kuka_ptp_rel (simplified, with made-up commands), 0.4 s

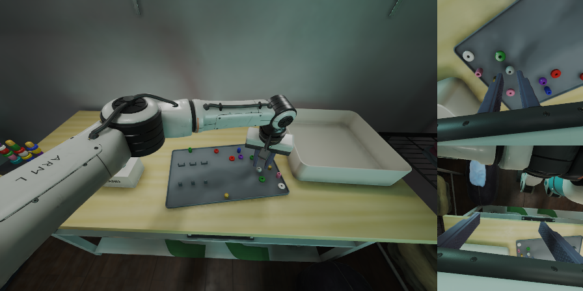R joints 157 70 -99 129 -34 115 -110, 201 -280 355, 0 0 -100, 0 100 0, 128. L joints 87 -9 -97 58 81 -77 59, 537 -106 51, 20 -4 -98, 18 98 0, 29. Torso joints 332. Base. Camera 152 9 505, 71 8 -70, 11 -99 0

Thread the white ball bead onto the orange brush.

L: PTP_REL {A1 -0.82, A2 0.13, A3 -0.42, A4 0.20, A5 -0.61, A6 0.63, A7 0.29}
